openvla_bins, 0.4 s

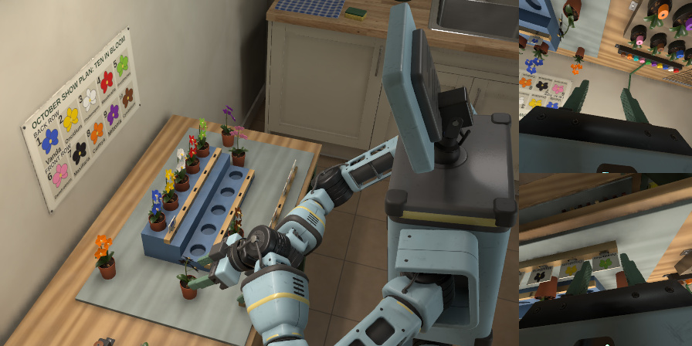R -39 324 1511, -50 54 68, -29 63 -72, 52. L -136 225 1235, -74 37 56, -23 64 -73, 59. Base. Camera 2124, 2 -75 -66

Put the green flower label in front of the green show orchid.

128 124 124 128 128 128 101 128 128 128 128 128 128 136 128 128 128
